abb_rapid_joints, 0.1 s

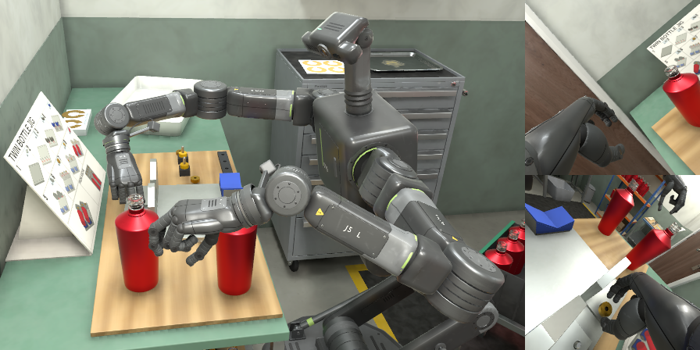R joints 101 18 -89 52 126 -80 -74, 601 -54 65, 0 0 -100, -26 96 0, 34, tips 15 22 125, 24 71 125, 6 71 125, -10 40 66, -22 39 60. L joints 119 89 -85 114 82 -53 20, 513 398 238, 42 -8 -91, -89 15 -42, 40, tips 15 -19 124, 24 -75 126, 7 -74 125, -10 -40 66, -21 -39 59. Torso joints 175. Base. Camera 536 1123 762, -19 -87 -46, -98 19 5
T_ROB_R: MoveAbsJ [101.4,17.8,-89.3,51.5,125.8,-80.2,-74.2], vmax, fine, tool0;
T_ROB_R: g_MoveTo 34.2;
T_ROB_R: Set_thumb [15.1,21.9,124.6];
T_ROB_R: Set_index [23.8,71.3,125.3];
T_ROB_R: Set_middle [6.0,70.9,125.1];
T_ROB_R: Set_ring [-9.7,39.9,65.8];
T_ROB_R: Set_little [-21.6,39.4,59.6];
T_ROB_L: MoveAbsJ [119.5,89.4,-84.8,114.3,81.9,-52.8,20.2], vmax, fine, tool0;
T_ROB_L: g_MoveTo 40.2;
T_ROB_L: Set_thumb [14.6,-19.1,124.1];
T_ROB_L: Set_index [23.8,-74.6,125.5];
T_ROB_L: Set_middle [6.6,-74.0,124.9];
T_ROB_L: Set_ring [-9.8,-40.0,65.8];
T_ROB_L: Set_little [-21.3,-39.3,59.4];
Set_torso [174.9];
Set_base [0.0,0.0,0.0];

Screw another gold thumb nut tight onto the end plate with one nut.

T_ROB_R: MoveAbsJ [100.5,17.6,-89.3,51.1,125.4,-79.8,-74.7], vmax, fine, tool0;
T_ROB_R: Set_thumb [15.0,22.1,124.6];
T_ROB_R: Set_index [24.0,71.0,125.0];
T_ROB_R: Set_middle [6.0,71.0,125.1];
T_ROB_R: Set_ring [-9.8,39.8,65.8];
T_ROB_R: Set_little [-21.4,39.4,59.7];
T_ROB_L: MoveAbsJ [119.4,89.4,-84.8,114.3,81.9,-52.7,20.1], vmax, fine, tool0;
T_ROB_L: Set_thumb [14.7,-19.2,124.1];
T_ROB_L: Set_index [23.8,-74.6,124.9];
T_ROB_L: Set_middle [6.6,-74.1,124.9];
T_ROB_L: Set_ring [-9.9,-40.1,65.1];
T_ROB_L: Set_little [-20.7,-39.4,59.6];
Set_base [0.0,0.1,0.0];
